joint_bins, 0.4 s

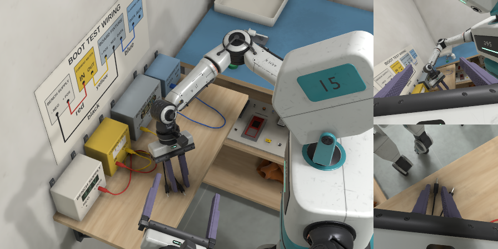R joints 96 41 -108 94 -64 70 -78, 437 -133 16, -21 32 -93, 84 54 0, 30. L joints 48 42 0 107 -49 84 -48, 379 145 402, -5 -100 -7, -95 7 -32, 128. Torso joints 335. Camera 279 835 1427, 9 -65 -75, -99 -12 -1

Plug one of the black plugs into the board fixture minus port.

128 128 128 128 128 128 128 0 128 128 128 128 128 128 128 255 128
